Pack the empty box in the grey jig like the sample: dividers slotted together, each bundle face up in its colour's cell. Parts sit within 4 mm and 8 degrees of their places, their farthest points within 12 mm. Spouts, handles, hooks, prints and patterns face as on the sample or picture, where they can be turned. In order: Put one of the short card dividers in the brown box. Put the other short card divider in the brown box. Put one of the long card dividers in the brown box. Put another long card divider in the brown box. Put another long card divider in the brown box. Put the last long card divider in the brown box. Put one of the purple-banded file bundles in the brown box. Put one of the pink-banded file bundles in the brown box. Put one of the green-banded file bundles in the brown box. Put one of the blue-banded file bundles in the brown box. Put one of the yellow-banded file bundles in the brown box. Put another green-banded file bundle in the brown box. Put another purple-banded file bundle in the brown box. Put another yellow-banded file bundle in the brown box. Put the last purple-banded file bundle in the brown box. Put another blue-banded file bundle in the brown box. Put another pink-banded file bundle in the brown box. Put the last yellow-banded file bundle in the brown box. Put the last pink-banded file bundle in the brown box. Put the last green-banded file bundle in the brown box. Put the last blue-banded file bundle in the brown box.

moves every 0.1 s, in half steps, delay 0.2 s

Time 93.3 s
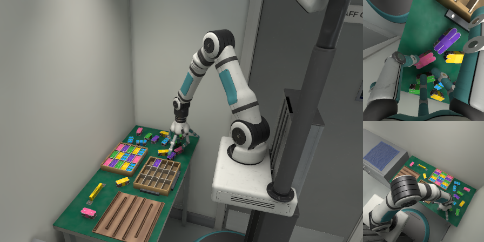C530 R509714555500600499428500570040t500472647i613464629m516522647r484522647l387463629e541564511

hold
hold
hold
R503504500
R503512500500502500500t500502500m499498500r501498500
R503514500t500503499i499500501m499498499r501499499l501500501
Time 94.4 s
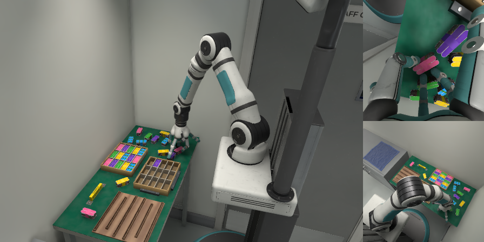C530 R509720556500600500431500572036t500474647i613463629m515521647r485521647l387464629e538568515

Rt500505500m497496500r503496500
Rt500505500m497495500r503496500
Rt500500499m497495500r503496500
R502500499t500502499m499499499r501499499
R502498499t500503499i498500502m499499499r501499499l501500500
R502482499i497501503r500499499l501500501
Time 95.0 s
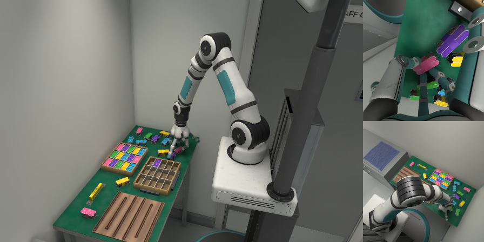C530 R509720556500600500431500572027t500478647i613464629m512517648r487518647l388464630e538568515

R502464499i496501504m500499499l501500501
R499450496m500498499
R495444494500498500500
R487452488500494500500i500500499
R479466481500488500500
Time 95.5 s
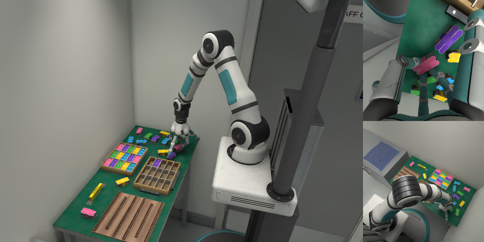C530 R509714555500600500431500572027t500478647i610464632m512518647r488518647l390464632e541564511

R471478475500486500500
R461488467500484500500
R446494452500478500500
R430498439500474500500
R420498431500470500500
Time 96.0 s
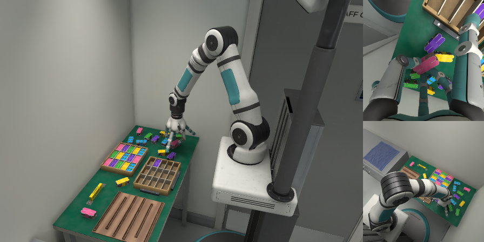C530 R502705550500600500423500564027t500478647i606466635m512517647r488518647l390464632e541560504

R420500431498470501500
R425500438498472501500
R435500445498476501500
R451506458498480501500
R467514470500484500500
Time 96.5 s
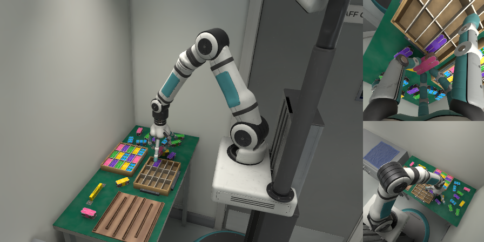C530 R482705532500600500409500542027t500478647i606466636m512517647r488518647l390464632e532561496

R482520482500488500500
R491522492500492503500
R499512498500496503500
hold
hold
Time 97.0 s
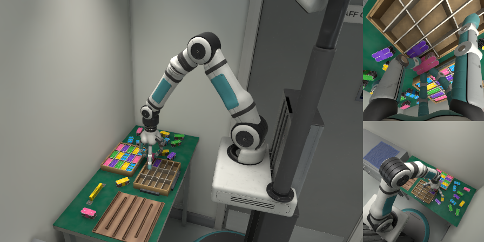C530 R473710524500600500404500529027t500478647i606466636m512517647r488518647l390464632e525564494

hold
R501502502
R501506504499502498500
R500510503
R501510502
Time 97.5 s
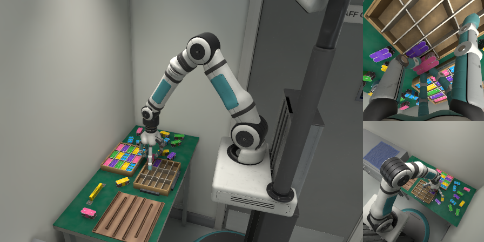C530 R473710524500600500404500528027t500478647i606466636m512517647r488518647l390464632e525565495

R503512500
R503514500
R502512499
R500510500
hold
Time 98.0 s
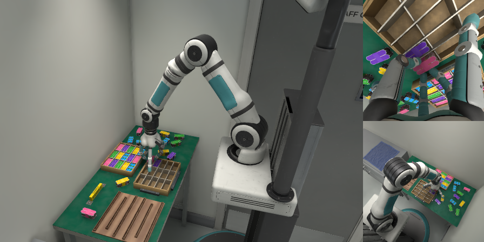C530 R473714525501600500404501529027t500478647i606466636m512517647r488518647l390464632e522567496

R503502500
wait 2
Rt500502499i502499498m500499500
Rt500501500i501500500m499500500r500500501
Rt500499500m500501500r500501500
Ri501500499m501501500r499501500
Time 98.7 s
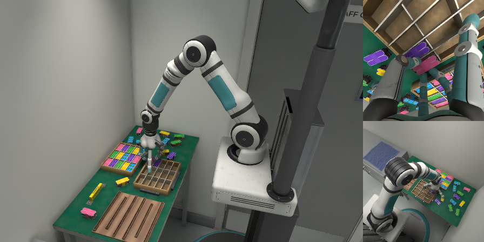C530 R473715525500600500404500529027t500478647i605466636m512517646r488517646l390464632e522568497

Rt500499500i500500501m501502500r499502500
Rt500499499i501500500m502502500r498502500
Rt500497499m503504500r497504500
Rm503504501r496505501
Rt500498500i499500500m503504501
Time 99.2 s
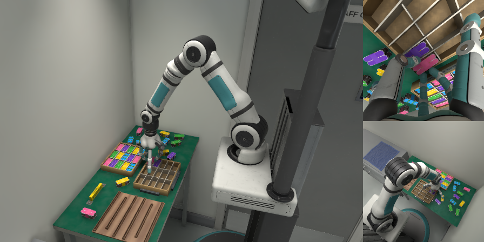C530 R473715525500600500404500529029t500476648i606466636m513517646r488517646l390464632e522568497

Ri500499500m503504502
R503494500r497503502
R505480503500504500500
R510472512500510500500t500498500i503499498m502503500r498502500l499500499
R518472524500514500500i505499496m500501500r500500499l498499498
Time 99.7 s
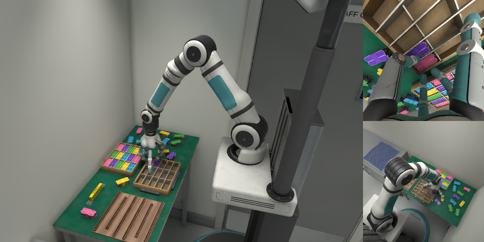C530 R473715525500600500404500529037t500473647i606465635m516521647r484521646l390464632e522568496

R528480539500518500500t500499500i505499496
R538488554500524500500m499499500l497499497
R547494567500532500500i503499497
R555498577500536500500
R559498581500536500500
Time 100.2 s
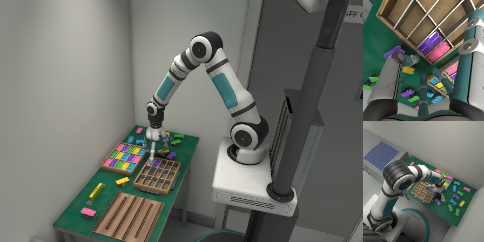C530 R480709535500600500411500546040t500472647i611464631m516523647r483522646l389464631e528565499

R559498584500538500500l497499497
R557498582503538500500i501500499
R558500580503536500500
R551502569500532500500
R540504556500526500500
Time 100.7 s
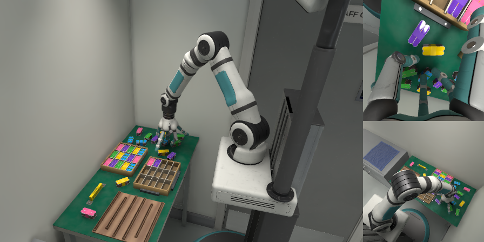C530 R495709558500600500433500574040t500472647i612464629m516522647r483522646l388464630e535566509

R528510542502520499500
R523522530502518499500
R516528518502516499500
R509528508502512499500
R504520502501508502500
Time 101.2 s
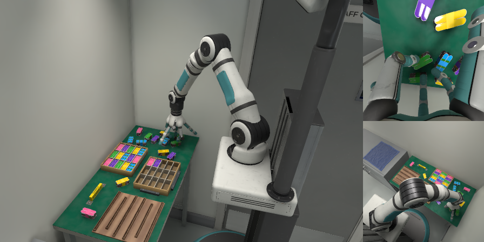C530 R503713571500600499451500587040t500472647i613464629m516522647r483522646l388463630e538570518

R502508499
hold
hold
hold
hold
hold
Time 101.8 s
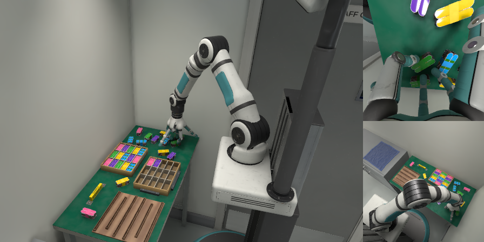C530 R504717571499600500455500589040t500472647i613464629m516522647r483522646l388463630e538572520

R500498497
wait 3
R504504499
R506512500t500503500m499498500l499500499
R503514500t500503499i499500501m499498499r501500500
R502510499i497501503r501499500l501500500
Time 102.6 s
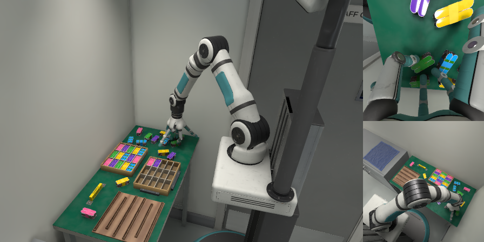C530 R504717571499600500455500589040t500472647i613464629m516522647r483522646l388463630e537573520

R502506499502498499500i500499500m500499500l498499498
Ri501500499r501499500l496499497
R502498499500500500500l496499496
Rm499499500l498500498
Rt500504500m497496500r502497500
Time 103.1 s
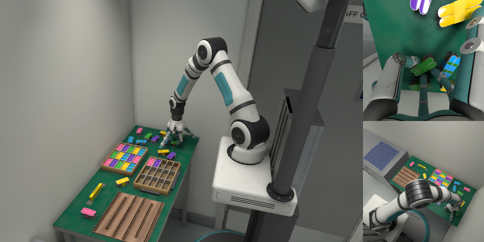C530 R504720571500600500454500589036t500475646i613463629m515520646r484522646l389464631e537574522

hold
Rm497496500r502497500
Rt500499501m497496500r502496501
Rt500499500m500500499r502496500
Rr503496500
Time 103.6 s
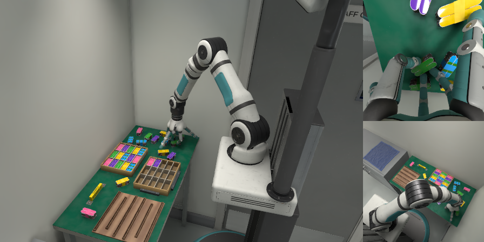C530 R504720571500600500454500589029t500478646i610465632m513517647r486519646l387464629e537574522

Rt500502499m498498499r501499499l501500501
R502496499t500503499i501499499l503500502
R502480499m498497500l504501503
R500464497r501499499l504501503
R500452494i499500500
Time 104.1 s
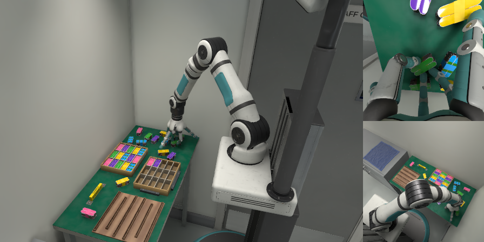C530 R504720572500600500454500589027t500477646i610465632m512516647r488517647l388464630e537574522

R499448490
R497454481500492500500i499500501r500498500l501500501
R493464474500486500500i498501501
R490476464500482500500
R487486451500478500500
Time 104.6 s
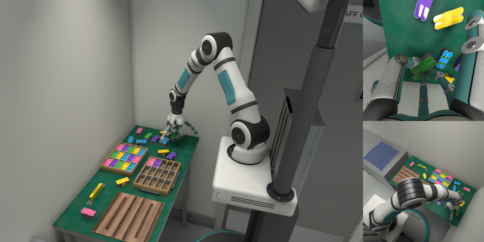C530 R504709569500600500452500588027t500477647i610464632m512516647r488517647l392465633e540567515

R478492432500472500500
R474496417499466498500
R471498411500462500500
R472500408498462501500
R472498408498462501500
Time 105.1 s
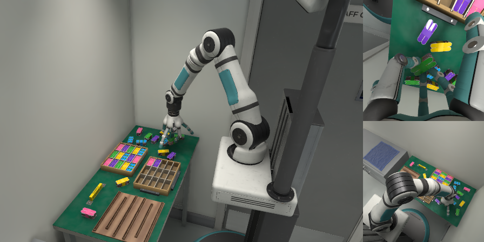C530 R499705554500600500433500574026t500477647i607465633m511516647r487516647l392465633e539562506

R473498410498464501500
R474500414500466500500
R476502423500468500500
R481508438498472501500
R488514455497480500500
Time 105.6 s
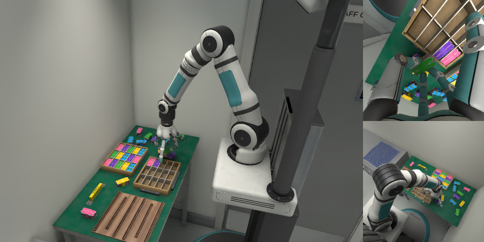C530 R491705529500600501412500547026t500477647i607465633m511516647r487516647l392465633e536558495

R493520474497486500500
R498520489498488501500
R500512497
hold
hold
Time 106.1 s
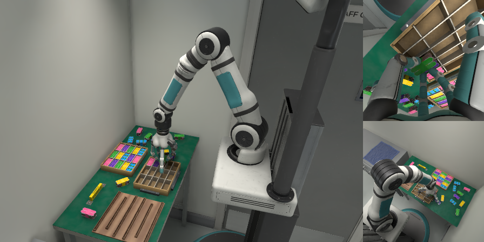C530 R488710519500600500404500529026t500477647i607465633m511516647r487516647l392465633e532559492

hold
hold
hold
R501500502
hold
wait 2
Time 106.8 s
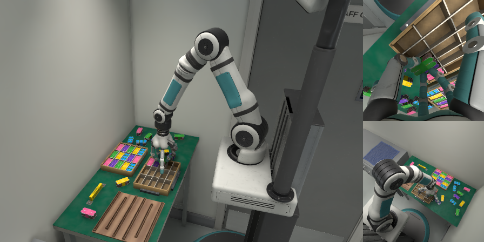C530 R487710519500600500404500529026t500477647i607465633m511516647r487516647l392465633e532560492

R501502502498500501500
R500506503496502501500
R501508502
R503510500
R503512500
R501514502
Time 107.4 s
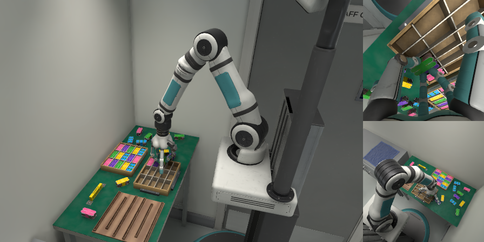C530 R487712519500600498404500530026t500477647i607465633m511516647r487516647l392465633e531561493

R500514500
R502512499
hold
R503500500
hold
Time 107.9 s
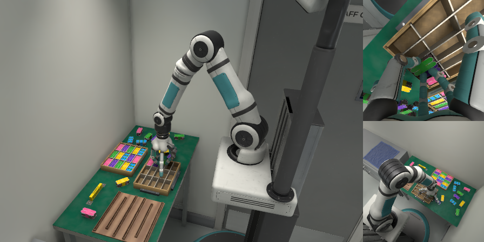C530 R487716519500600498404500529026t500477647i607465633m511516647r487516647l392465633e528563495

hold
Rt500501500m500499500r500499500
Rt500499500m500499500r500499500
Rm500501500r500501500
Rm501501500r499501500
Rt500499500r499502500
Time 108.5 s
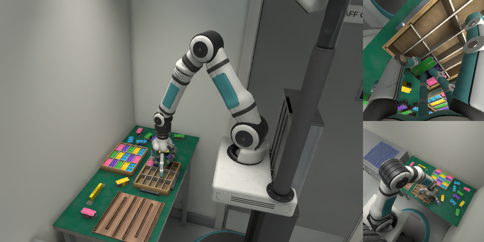C530 R487716519500600498404500529027t500476647i607465633m512516648r487516647l392465633e528563495

Rm501501500r499502500
Rt500497500m502502500r498502500
Rt500499500i503499498m503504500r498503500l498499498
Rl496499497
Rt500501500i503499498m501502500l496499497
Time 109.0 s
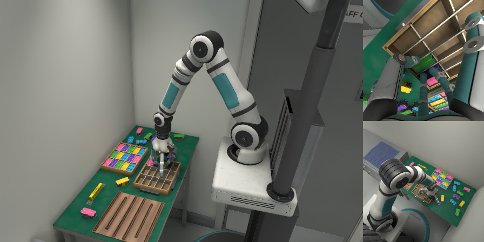C530 R487716519500600498404500529032t500474647i607465633m513518647r486519647l392465633e528563495

R501492502i503499498m500500499r500500499
R501478504l499500499
R503470513500502500500t500498500m501502500r499502500
R504470526500504500500m502502500
R504476544500504500500r499502500
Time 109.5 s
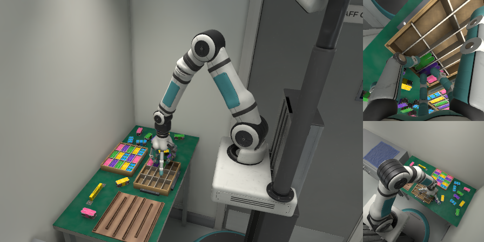C530 R487713520500600498404500530035t500475647i613463629m515520647r485520646l388463630e529562495

R504486560500506500500
R507494579502508499500
R505498595503510500500
R506498605503510500500i500500499
R507500607502510499500
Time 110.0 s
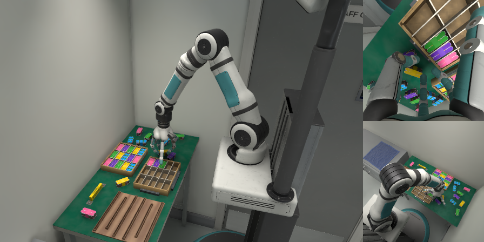C530 R488709536500600498406500535039t500473647i612463630m516522647r484522646l388463629e532562499

R506498603502510499500i501500499
R506498593503510500500
R507500579503508500500
R505504561503506500500
R502512546503506500500
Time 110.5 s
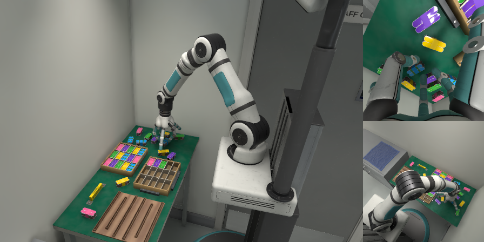C530 R489709563500600499410500544039t500473647i613463629m516522647r484522646l388463629e533569512

R502522536
R503528521500504500500
R502528509
R501520502503502500500
hold
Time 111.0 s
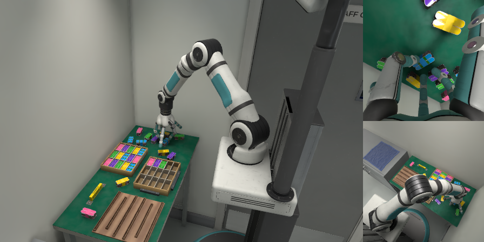C530 R489715574500600499412500548039t500473647i613464629m516522647r484522646l388463629e531576519

hold
hold
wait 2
R500498497
hold
hold
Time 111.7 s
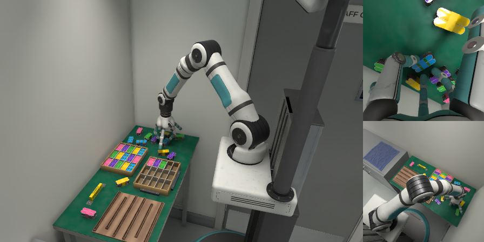C530 R489717574500600501412500548039t500473647i613464629m516522647r484522646l388463629e530577520

hold
R502504499
R503512500498498501500t500502500m499499500r501499500
R503514500t500502499i499500501m499499499l501500501
R502512499t500502499i497501503l502501502
Rt500501500i500499500l499500500
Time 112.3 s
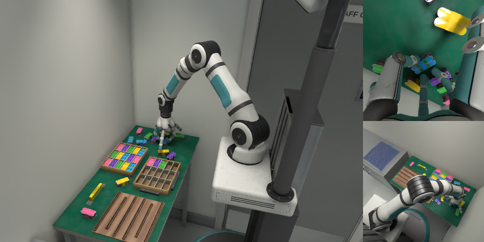C530 R489718574500600500412500547038t500474647i613464629m516522647r484522646l388463629e530578521

R502500499t500501500i499500501r500499500l501500501
Rt500500501i501500499m500500501l499500499
Rt500503500m498498501r503496500
Rt500504500i501500499
Rt500505500m497496500r503496500
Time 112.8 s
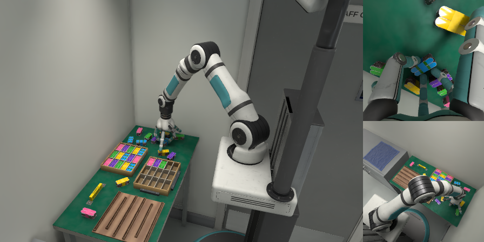C530 R489720574500600500412500547036t500475647i612464630m516521646r485521646l390464631e530579522

Rt500505500m497496500r503496500
Rt500499500m497496500r500499500
Rt500502499m499498499r501498499l498499498
Ri500500499l499499499
R502496499m500500499
R502480499i500499500m500499499l500500499
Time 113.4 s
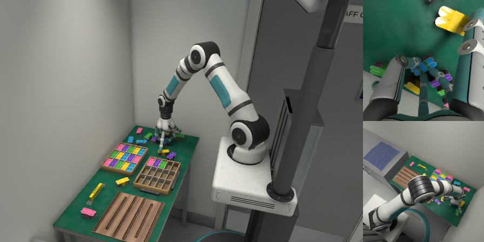C530 R489720574500600500412500547028t500478647i611464631m513518647r487517647l390464632e530579522

R502464499i501499499l501500500
R502452496l501501501
R503448492i501500499l502501502
R504454483500498500500
R506464474500496500500
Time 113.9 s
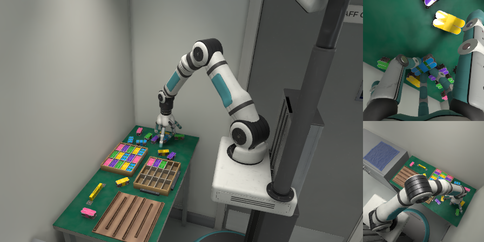C530 R489712573499600500412499547028t500479647i609464633m513518647r487518647l390464632e532575519

R509476458499496498500i499501501
R513486444500494500500
R519494423500492500500
R522496405500492500500
R522498394500490500500
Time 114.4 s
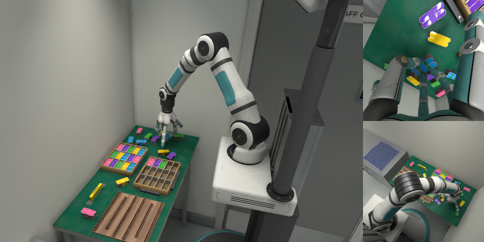C530 R491705563500600500410499544028t500479647i609465633m513518647r487518647l392465633e535567512

R525498391500490500500
R527498390499490498500
R525498391497490500500
R523500401498490501500
R521502416498492501500
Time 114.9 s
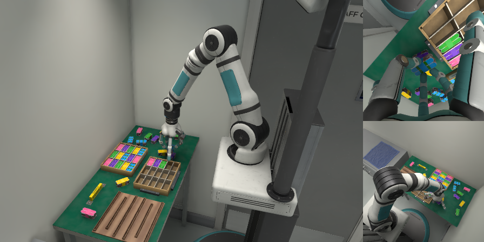C530 R497705537500600501407500536028t500479647i609465633m513518647r487518647l392465633e539558498

R517506433499494498500
R511514451499496498500
R508520472498496501500
R505522488
R503514495
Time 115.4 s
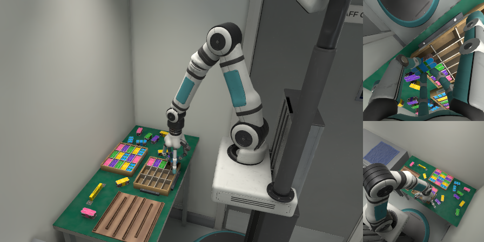C530 R502707515500600500404500529028t500479647i609465633m513518647r487518647l392465634e541554489

R502504499
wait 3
R501498502
hold
R501500502
R501500502
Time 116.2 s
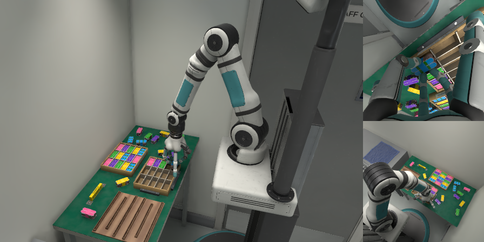C530 R503710514499600500404500529028t500479647i609465633m513518647r487518647l392465634e539555490

hold
hold
R501502502502498499500
R503506503503496497500
R503508500
R502510499
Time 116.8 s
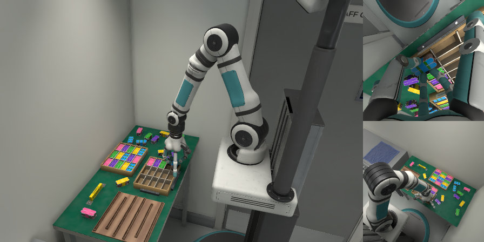C530 R503710514500600500404500528028t500479647i609465633m513518647r487518647l392465634e539556490

R500512500
R501514502
R503512500
R503510500
R500506500
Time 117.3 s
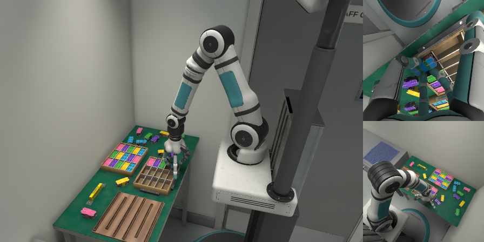C530 R503714514501600501404500527028t500479647i609465633m513518647r487518647l392465634e536558492

hold
hold
Ri499500501m500499500r500498499
Rt500501500i499500500r500499500
R503502500t500499500i500500499m500501500r500501500
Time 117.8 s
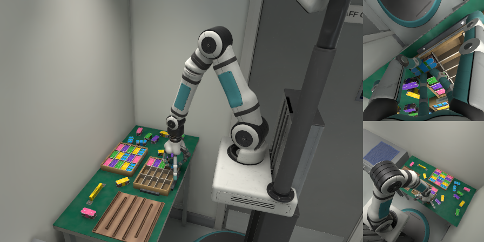C530 R503715514501600501404501527028t500479647i608465633m513518647r487518647l392465634e534558492

Ri501500499
Rt500498500m501501500r499501500
hold
Rt500496501m502502500r498502500
Rt500495501
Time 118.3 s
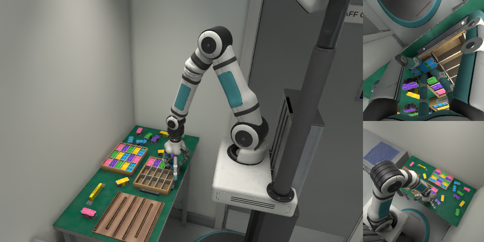C530 R503715514501600501404501527030t500479646i609465633m514520647r487520647l392465634e534558492

Rt500494501
Rm500500499
R502498499i501500499m500499500l499500499
R499486498500502500500t500501500l498499498
R496474498500506500500t500499500i502499498m501501500r499501499l497499498
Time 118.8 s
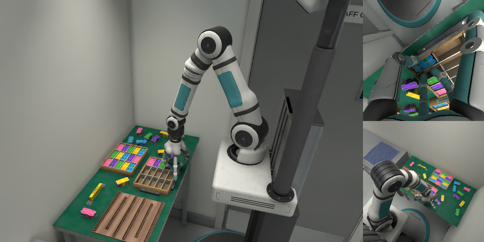C530 R503715514501600501404500527037t500473647i609465633m515521647r485521647l392465634e534558493

R485472495500508500500i502499498m501502500l497499497
R471474488500512500500t500499500i502499498l498499498
R455484481500516500500i502499498l498499498
R441492477502520499500
R424496470502524499500
